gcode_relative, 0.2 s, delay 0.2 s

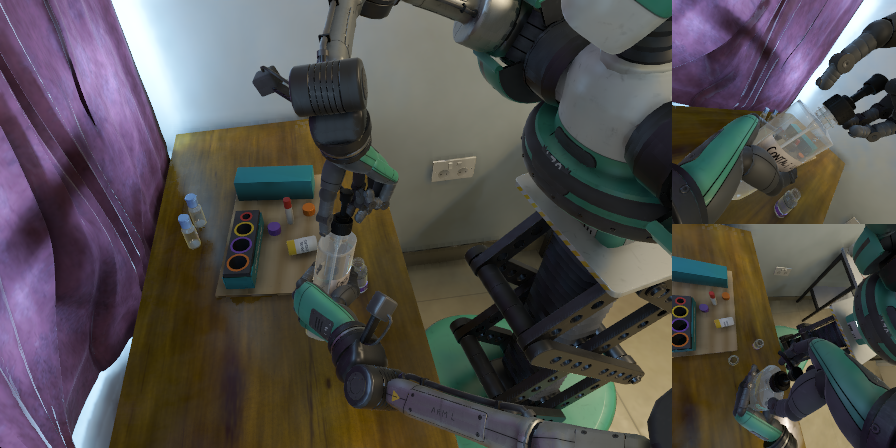R 446 -7 1060, 31 17 -94, -77 -54 -35, 52, tips 15 13 124, 24 80 126, 7 80 125, -10 40 66, -21 39 60. L 462 -20 946, -45 -84 -30, -85 51 -14, 14, tips 14 -22 123, 27 -58 128, 4 -43 124, -14 -49 123, -30 -59 110. Base. Camera 548 428 1508, -15 -68 -72, -96 27 -6

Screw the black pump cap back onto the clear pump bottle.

T1 G91 G1 X0.0 Y0.0 Z0.0 A0.0 B0.0 C0.0 S52.7
T2 G91 G1 X0.0 Y0.0 Z0.0 A0.0 B0.0 C0.0 S0.0
